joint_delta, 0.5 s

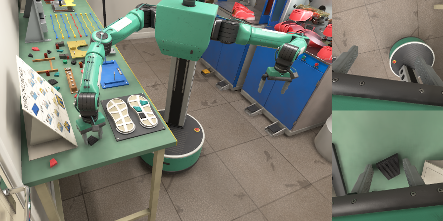R joints 86 15 -105 37 101 -77 -32, 807 -222 880, 0 0 -100, 80 -60 0, 58. L joints 104 103 -91 125 -86 102 -141, 346 528 1053, 0 0 -100, 29 -96 0, 110. Torso joints 646. Base. Camera 1475 225 1700, -76 -15 -63, -27 96 9

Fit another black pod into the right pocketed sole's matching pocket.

R497496501493499501497473 B500500500
